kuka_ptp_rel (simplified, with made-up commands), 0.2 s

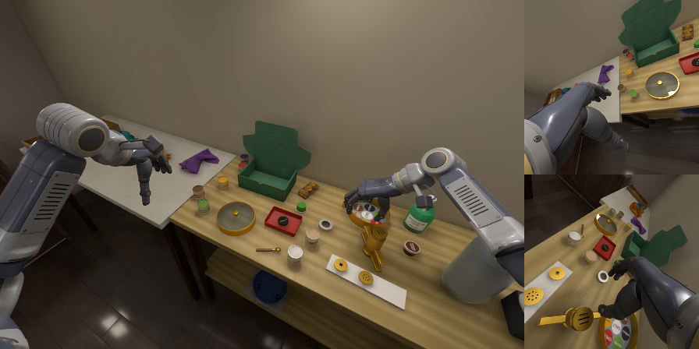R joints 45 72 -69 58 96 -79 -63, 590 -256 877, 1 0 -100, 36 93 1, 61, tips 15 9 124, 24 85 126, 6 85 125, -10 40 63, -22 39 58. L joints 58 71 -51 101 57 -97 23, 517 307 1016, 0 0 -100, -100 0 0, 96, tips 15 12 123, 21 -106 124, 4 -106 125, -13 -107 122, -28 -104 102. Torso joints 514. Base. Camera 119 7 1387, 77 7 -63, 9 -100 0

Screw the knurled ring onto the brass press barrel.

R: PTP_REL {A1 -6.81, A2 1.21, A3 -0.70, A4 -4.00, A5 -0.54, A6 3.88, A7 3.84}
R: GRIP(61.5)
R: SET_ring({ring_x 0.0, ring_y -0.1, ring_z 1.3})
L: PTP_REL {A1 0.04, A2 0.00, A3 0.03, A4 0.12, A5 0.03, A6 -0.06, A7 0.05}
